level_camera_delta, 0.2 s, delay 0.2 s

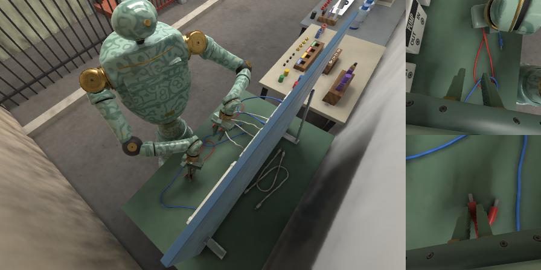R -123 1026 348, -13 87 -48, -95 2 30, 12. L 24 875 508, -33 87 -37, -74 1 67, 30. Base. Camera 1859, -5 86 51, 100 6 0

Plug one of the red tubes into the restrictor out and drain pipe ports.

R430467513500486501488 L466523473 B500500500
